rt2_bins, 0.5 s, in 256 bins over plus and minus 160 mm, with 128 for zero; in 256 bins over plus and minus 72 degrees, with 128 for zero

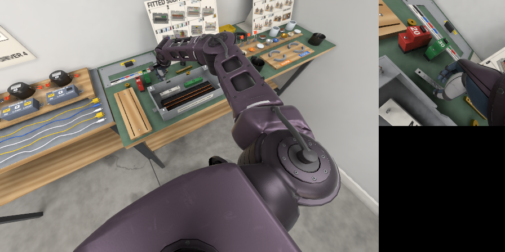R 656 -181 880, -17 -2 -98, 98 13 -17, 22, tips 12 22 104, 20 56 105, 6 57 105, -8 34 56, -18 33 50. Base. Camera 107 -34 1375, 41 -23 -88, -50 -87 0

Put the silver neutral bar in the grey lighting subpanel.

0 128 128 118 128 128 128 190 128 130 128 128 126 128 128 126 128 128 128 128 128 128 128 128 128 128
